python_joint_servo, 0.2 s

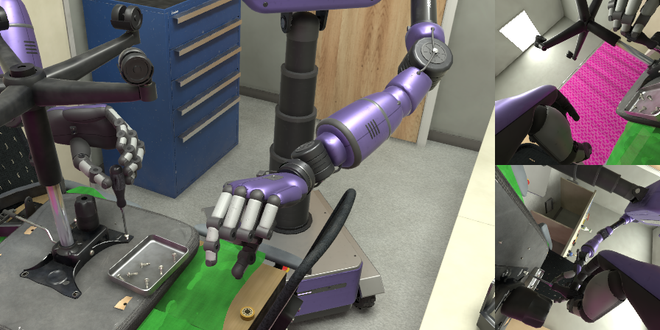R joints -5 101 -56 101 -139 -66 121, 529 -667 913, 95 20 -22, -19 98 7, 26, tips 26 55 218, 37 107 219, 7 108 219, -21 102 213, -48 106 191. L joints 59 -15 -92 49 119 19 -69, 811 -475 846, 55 -51 -66, -27 64 -72, 45, tips 27 -33 218, 27 -132 220, 11 -76 130, -17 -70 116, -37 -68 104. Torso joints 506. Camera 1647 -705 1605, -81 26 -52, 29 96 2
right.servo_j([-0.084, 1.766, -0.982, 1.757, -2.417, -1.144, 2.116])
right.gripper.move(0.026)
right.move_thumb(0.026, 0.055, 0.218)
right.move_index(0.037, 0.107, 0.219)
right.move_middle(0.007, 0.108, 0.219)
right.move_ring(-0.021, 0.102, 0.213)
right.move_little(-0.048, 0.106, 0.191)
left.servo_j([1.025, -0.265, -1.606, 0.854, 2.085, 0.327, -1.204])
left.gripper.move(0.045)
left.move_thumb(0.027, -0.033, 0.218)
left.move_index(0.027, -0.132, 0.220)
left.move_middle(0.011, -0.076, 0.130)
left.move_ring(-0.017, -0.070, 0.116)
left.move_little(-0.037, -0.068, 0.104)
torso.move(0.506)

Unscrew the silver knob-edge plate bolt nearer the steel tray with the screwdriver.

right.servo_j([-0.073, 1.795, -1.009, 1.807, -2.349, -1.115, 2.062])
right.gripper.move(0.011)
right.move_thumb(0.029, 0.083, 0.209)
right.move_index(0.036, 0.088, 0.213)
right.move_middle(0.007, 0.099, 0.215)
left.servo_j([1.025, -0.265, -1.606, 0.855, 2.084, 0.328, -1.204])
left.move_index(0.026, -0.131, 0.220)
left.move_middle(0.011, -0.076, 0.129)
left.move_ring(-0.018, -0.071, 0.115)
